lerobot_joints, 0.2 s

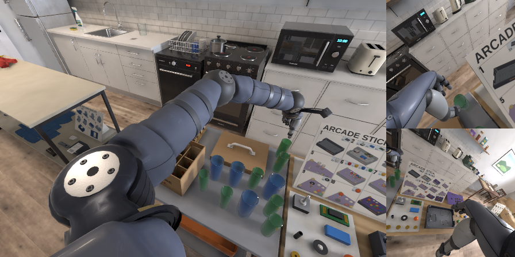R joints 109 57 -68 122 -95 100 -118, 452 -218 1270, 0 0 -100, 100 0 0, 96, tips 15 -12 123, 21 106 124, 4 106 125, -13 107 122, -28 104 102. L joints 94 25 -121 51 87 -37 56, 770 242 975, 4 -15 -99, -96 -27 1, 29, tips 15 -17 124, 15 -77 126, 7 -44 74, -10 -40 66, -21 -39 60. Torso joints 757. Base. Head 54 42. Camera 100 66 1475, 43 60 -67, 81 -58 0
{"right_j1.pos": 108.7, "right_j2.pos": 57.4, "right_j3.pos": -68.3, "right_j4.pos": 122.0, "right_j5.pos": -95.2, "right_j6.pos": 100.4, "right_j7.pos": -117.7, "right_grip.pos": 100, "right_thumb_x.pos": 14.9, "right_thumb_y.pos": -12.0, "right_thumb_z.pos": 123.1, "right_index_x.pos": 21.1, "right_index_y.pos": 105.7, "right_index_z.pos": 124.2, "right_middle_x.pos": 3.9, "right_middle_y.pos": 106.3, "right_middle_z.pos": 125.3, "right_ring_x.pos": -12.5, "right_ring_y.pos": 106.7, "right_ring_z.pos": 121.6, "right_little_x.pos": -28.1, "right_little_y.pos": 104.4, "right_little_z.pos": 102.2, "left_j1.pos": 93.6, "left_j2.pos": 24.9, "left_j3.pos": -121.0, "left_j4.pos": 51.1, "left_j5.pos": 87.0, "left_j6.pos": -37.5, "left_j7.pos": 55.9, "left_grip.pos": 30, "left_thumb_x.pos": 15.2, "left_thumb_y.pos": -16.8, "left_thumb_z.pos": 124.3, "left_index_x.pos": 15.0, "left_index_y.pos": -76.8, "left_index_z.pos": 125.5, "left_middle_x.pos": 6.5, "left_middle_y.pos": -43.9, "left_middle_z.pos": 74.0, "left_ring_x.pos": -9.6, "left_ring_y.pos": -40.4, "left_ring_z.pos": 66.0, "left_little_x.pos": -21.2, "left_little_y.pos": -38.6, "left_little_z.pos": 59.8, "t1.pos": 756.8, "forward.pos": 0.0, "left.pos": 0.0, "turn_left.pos": 0.0, "pan.pos": 54.3, "tilt.pos": 42.0}

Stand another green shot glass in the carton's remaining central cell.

{"right_j1.pos": 108.7, "right_j2.pos": 57.4, "right_j3.pos": -68.2, "right_j4.pos": 122.0, "right_j5.pos": -95.1, "right_j6.pos": 100.4, "right_j7.pos": -117.7, "right_grip.pos": 100, "right_thumb_x.pos": 14.9, "right_thumb_y.pos": -12.0, "right_thumb_z.pos": 123.1, "right_index_x.pos": 21.1, "right_index_y.pos": 105.6, "right_index_z.pos": 124.3, "right_middle_x.pos": 3.9, "right_middle_y.pos": 106.3, "right_middle_z.pos": 125.3, "right_ring_x.pos": -12.6, "right_ring_y.pos": 106.7, "right_ring_z.pos": 121.6, "right_little_x.pos": -28.2, "right_little_y.pos": 104.3, "right_little_z.pos": 102.2, "left_j1.pos": 91.5, "left_j2.pos": 23.4, "left_j3.pos": -121.2, "left_j4.pos": 48.7, "left_j5.pos": 85.6, "left_j6.pos": -36.4, "left_j7.pos": 57.4, "left_grip.pos": 30, "left_thumb_x.pos": 14.9, "left_thumb_y.pos": -17.0, "left_thumb_z.pos": 124.3, "left_index_x.pos": 15.0, "left_index_y.pos": -77.2, "left_index_z.pos": 125.5, "left_middle_x.pos": 6.6, "left_middle_y.pos": -43.4, "left_middle_z.pos": 73.3, "left_ring_x.pos": -9.6, "left_ring_y.pos": -40.4, "left_ring_z.pos": 66.1, "left_little_x.pos": -21.1, "left_little_y.pos": -38.6, "left_little_z.pos": 59.9, "t1.pos": 756.9, "forward.pos": 0.0, "left.pos": 0.0, "turn_left.pos": 0.0, "pan.pos": 54.2, "tilt.pos": 42.0}
